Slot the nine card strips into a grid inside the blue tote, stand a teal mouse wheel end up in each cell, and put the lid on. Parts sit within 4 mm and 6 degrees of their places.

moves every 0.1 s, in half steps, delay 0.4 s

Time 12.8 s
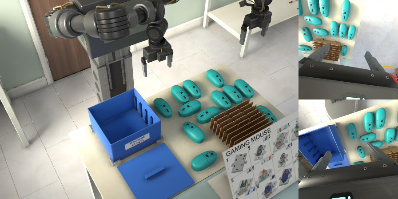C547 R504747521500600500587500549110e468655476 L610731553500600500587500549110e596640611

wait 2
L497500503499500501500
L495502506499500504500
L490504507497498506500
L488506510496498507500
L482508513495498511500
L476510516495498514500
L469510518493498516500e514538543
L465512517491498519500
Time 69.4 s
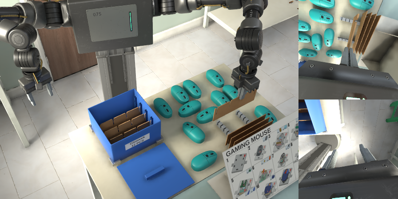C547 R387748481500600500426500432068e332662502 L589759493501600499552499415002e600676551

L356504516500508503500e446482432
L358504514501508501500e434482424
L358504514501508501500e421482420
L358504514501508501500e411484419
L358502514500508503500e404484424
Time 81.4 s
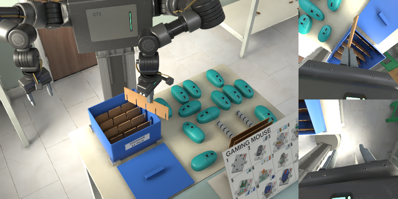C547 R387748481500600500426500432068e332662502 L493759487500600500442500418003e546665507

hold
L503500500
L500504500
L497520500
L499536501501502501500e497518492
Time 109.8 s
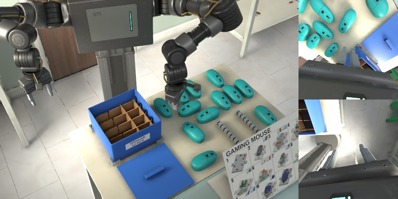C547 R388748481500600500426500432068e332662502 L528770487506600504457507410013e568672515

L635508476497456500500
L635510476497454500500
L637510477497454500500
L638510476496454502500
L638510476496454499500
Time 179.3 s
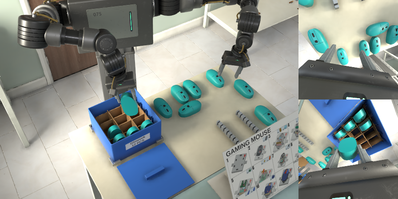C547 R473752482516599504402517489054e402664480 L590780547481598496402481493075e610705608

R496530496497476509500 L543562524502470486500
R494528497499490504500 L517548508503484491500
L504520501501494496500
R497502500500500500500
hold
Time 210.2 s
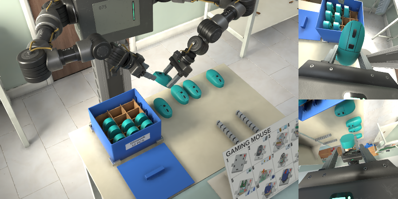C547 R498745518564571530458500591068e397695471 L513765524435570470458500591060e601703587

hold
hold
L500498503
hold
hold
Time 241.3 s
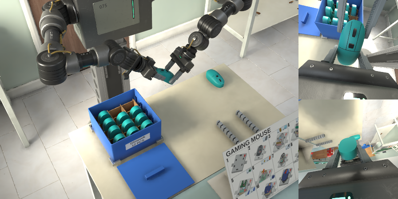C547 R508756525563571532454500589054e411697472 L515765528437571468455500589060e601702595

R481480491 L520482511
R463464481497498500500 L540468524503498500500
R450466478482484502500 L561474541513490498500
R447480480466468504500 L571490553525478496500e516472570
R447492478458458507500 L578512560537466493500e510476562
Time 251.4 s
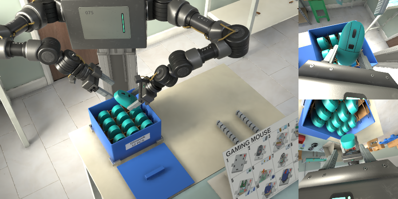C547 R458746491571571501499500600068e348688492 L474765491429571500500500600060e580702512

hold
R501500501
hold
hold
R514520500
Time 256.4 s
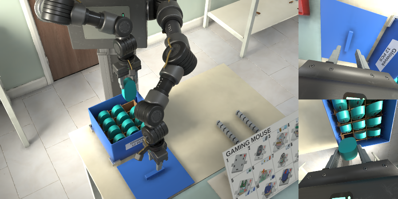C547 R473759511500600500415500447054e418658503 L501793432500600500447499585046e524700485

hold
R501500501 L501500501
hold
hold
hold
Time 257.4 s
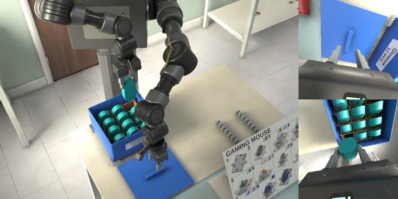C547 R473759511500600500415500447054e418658503 L501793433500600500447500585046e525700485

R501560499 L497540500
R501562499e512562481 L497538500
R501564496e509572478 L499536499
R500560497e504574479 L500532500
R499554499e502568483 L500526500
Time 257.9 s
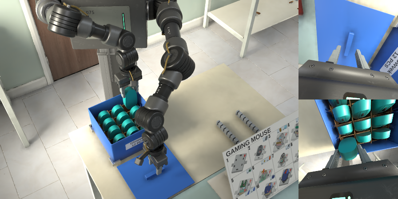C547 R473773512499600501415500447054e423668500 L501801432500600500448500585046e523705485

R500542503e501556487 L500520500
R500528503e500542492 L499516501
R500514500 L500510500
hold
hold
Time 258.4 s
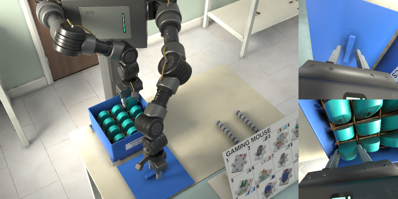C547 R473790511499600501415500447054e425684495 L501810432500600500448500585046e520712485

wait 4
R499498501
hold
hold
hold
R500500500500500500510 L499498501500500500460
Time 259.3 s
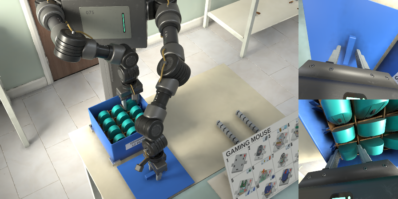C547 R473792511499600501415500447054e424690494 L501812432500600500448500585046e519714485

R500500500500500500504 L499500501500500500460
L500500500500500500460
L500500500500500500469
hold
hold
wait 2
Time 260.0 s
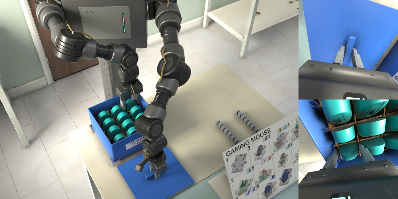C547 R473792511499600501415500447064e424690494 L501812432500600500448500585024e519714485

hold
hold
R500492500 L500480500
R500478500 L500450500
R500458500 L500412500
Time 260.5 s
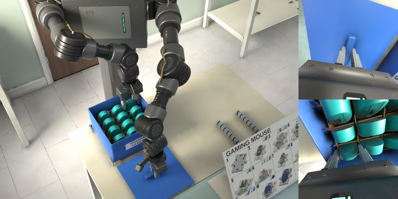C547 R473792511499600501415500447058e424690494 L501812432500600500448500585018e519714485

R500438503 L499382501
R499424504 L499366501
R500416503 L499360501
R500418500 L500372500
R500430500 L500392500
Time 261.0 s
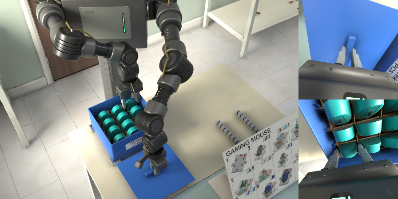C547 R473788511499600501415500447058e424687494 L501803432500600500448500585017e522707485

R499454501 L499428501
R500478500 L500464500
L500490500
hold
hold
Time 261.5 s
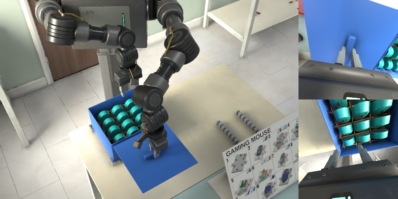C547 R473769511499600501415500447058e419673496 L501772432500600500448500585017e526686487

hold
hold
hold
L499498501
hold
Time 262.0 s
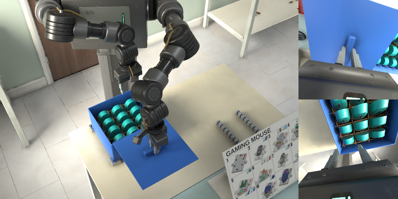C547 R473766511499600501415500447058e419671497 L501767432500600500448500585017e525683488

L499496501
hold
hold
R470496494 L482498527
R434490485 L466498556
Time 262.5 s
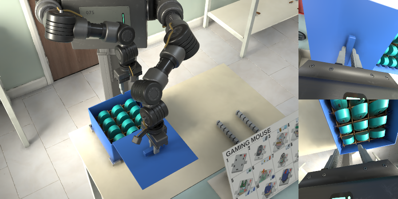C547 R473766511499600501415500447058e419671497 L501767432500600500448500585017e525683488

R403486478 L453496579
R387484474e395476481 L446494589e526470513
R380484473 L442494594e512468511
R379482471 L444494595
R383484473 L446496595
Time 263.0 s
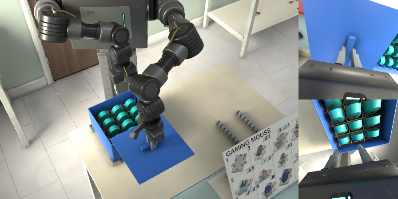C547 R465765509499600501415500447058e413670495 L497767439500600500448500585017e529682488

R384484471 L448496594
R382484471 L445498594
R380484473 L445498594
R380484473e384490533 L445500594
R384484471499500501500e388490540 L449504587
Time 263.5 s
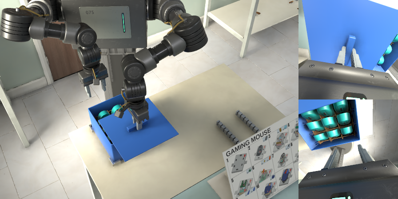C547 R438761502500600501415500447058e384666491 L484766460500600499448501585017e533677491

R400484475e405496540 L464520565
R419488481e423500535 L480534536
R453494489 L495528514
R484498493 L500512503
L501500501
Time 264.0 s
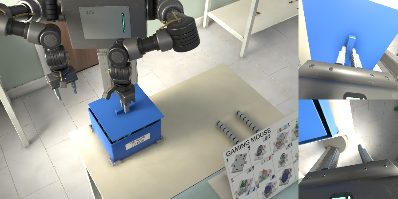C547 R406757494500600501415500447058e352664498 L469767485500600499448501585017e527676490

hold
hold
L497512500
L499526499
L500530500
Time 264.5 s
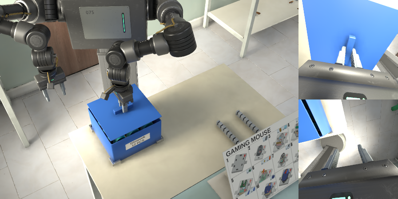C547 R398756492499600501415500447058e342664503 L468772488500600500448500585017e524680488

L503520500
L501514501
L500510500
hold
hold
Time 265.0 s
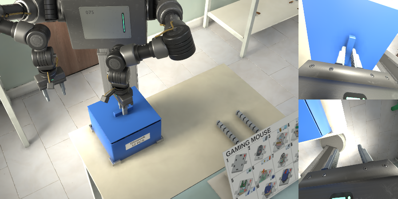C547 R397756492499600501415500447058e342664503 L467777488500600500448500585017e523683487

hold
L501502501
hold
hold
L500498500
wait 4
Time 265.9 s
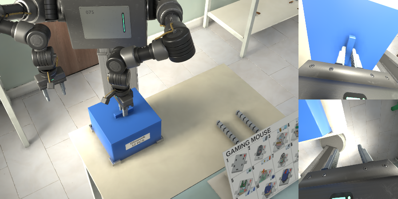C547 R397756492499600501415500447058e342664502 L467778488500600500448500585017e523685487

L500500500500500500523
hold
hold
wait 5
L501494501
L501476501
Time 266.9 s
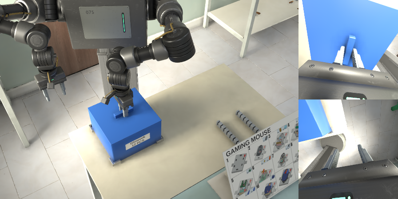C547 R397756492499600501415500447058e342664503 L467778488500600500448500585032e523685487

L501454501e500456511
L507430501e506424522
L518416501e519416529
L538412500
L551424501
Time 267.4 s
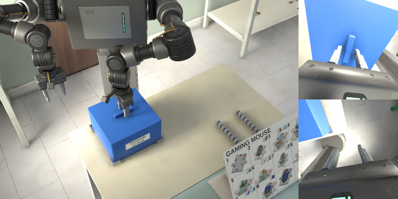C547 R398756492499600501415500447058e342664503 L467775488500600500448500585040e524684487

L554440501
L544456500
L524476498
hold
hold
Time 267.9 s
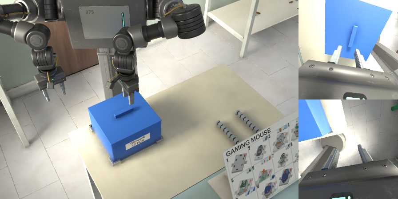C547 R397756492499600501415500447058e342664502 L475756488499600500448500585040e531666494

L500500500
hold
hold
hold
L501500499
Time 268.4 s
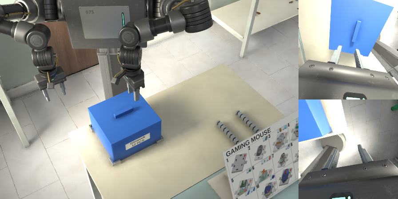C547 R397756492499600501415500447058e342664502 L480751488500600500448500585040e538663497

hold
hold
hold
hold
hold
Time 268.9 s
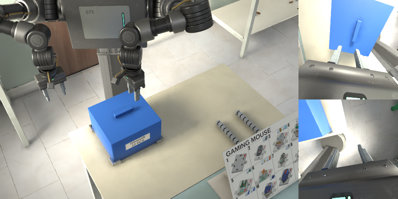C547 R397756492499600501415500447058e342664502 L480751488500600500448500585040e538663497

hold
hold
hold
hold
hold
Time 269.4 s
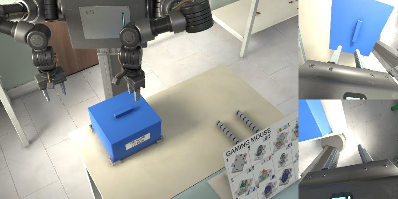C547 R398756492499600501415500447058e342664502 L480751488500600500448500585040e538663497

hold
hold
hold
hold
hold
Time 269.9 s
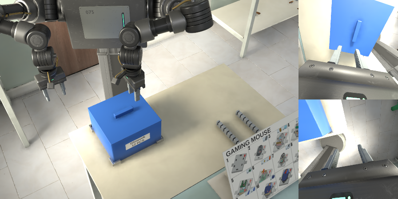C547 R397756492499600501415500447058e342664502 L480751488500600500448500585040e538663497

done
